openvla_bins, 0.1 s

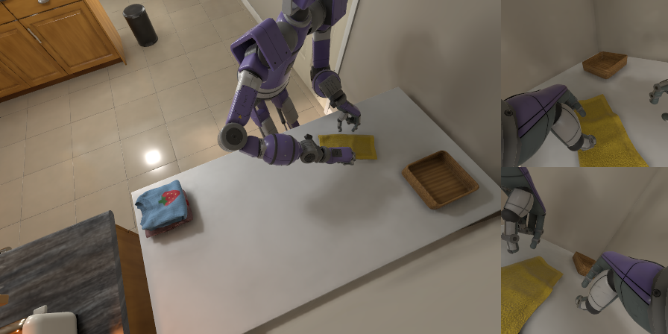R 403 -27 1034, 52 34 78, 86 -22 -47, 9, tips 15 30 123, 16 64 124, 7 43 73, -10 40 65. L 431 -169 1097, 5 74 67, -100 1 6, 26, tips 15 -18 124, 15 -75 125, 6 -43 74, -10 -40 66. Base. Camera 1833, -9 -47 -88

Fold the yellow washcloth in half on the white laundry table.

125 130 128 123 139 127 11 129 137 126 129 120 126 129 128 127 127 128 127 128 128 128 128 128 128 69 128 128 128 128 128 128 128 128 128 128 128 128 128 128 128
